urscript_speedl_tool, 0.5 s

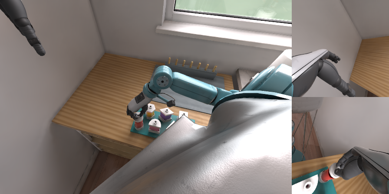R -33 518 273, 0 100 0, -95 0 -32, 7, tips 15 37 124, 20 59 125, 5 59 125. L -266 161 288, 0 100 0, 64 0 -77, 96, tips 15 12 123, 21 -106 124, 4 -106 125. Base. Head -40 54. Camera 661, 0 81 59, 100 0 0

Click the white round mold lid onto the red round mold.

speedl(in_tool([-0.005, -0.002, 0.051, -0.05, 0.04, 0.00]), a=5) # right
rq_move(255) # right
set_thumb([0.000, 0.000, 0.000]) # right
set_index([0.000, 0.000, 0.000]) # right
set_middle([0.000, 0.000, 0.000]) # right
speedl(in_tool([0.000, 0.000, 0.000, 0.00, 0.00, 0.00]), a=5) # left
rq_move(0) # left
set_thumb([0.000, 0.000, 0.000]) # left
set_index([0.000, 0.000, 0.000]) # left
set_middle([0.000, 0.000, 0.000]) # left
set_base([0.000, 0.000, 0.000])
set_head([0.00, 0.00])
